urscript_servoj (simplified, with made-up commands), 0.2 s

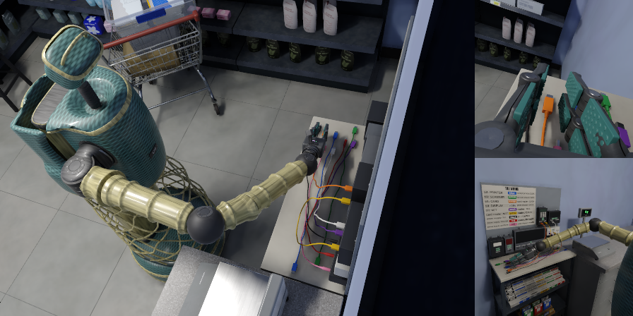R joints 96 10 64 82 19 -21 73, 789 333 71, 1 95 -32, 100 -1 0, 25. Torso joints 654. Base. Camera 1036 -681 1503, -31 46 -83, 92 35 -15
servoj([1.6714, 0.1814, 1.1242, 1.4238, 0.3310, -0.3611, 1.2726])
rq_move(198)
set_torso([0.654])
set_base([0.000, 0.000, 0.0000])

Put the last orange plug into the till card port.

servoj([1.6388, 0.1458, 1.1287, 1.3782, 0.3326, -0.3540, 1.2608])
rq_move(207)
set_base([0.000, 0.000, -0.0001])
